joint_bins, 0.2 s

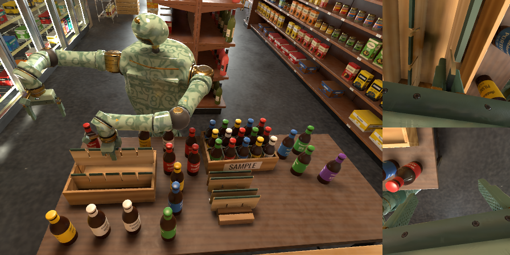R joints 110 72 -88 107 141 -125 50, 444 -384 269, 0 1 -100, 50 -87 -1, 110. L joints 94 0 -91 75 120 -107 39, 487 -57 145, 0 1 -100, -94 -33 0, 4. Torso joints 296. Base. Camera 1008 396 898, -73 -15 -66, -26 96 6

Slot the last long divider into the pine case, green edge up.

128 128 128 128 128 128 128 255 126 128 127 128 125 130 127 0 128 128 128 128
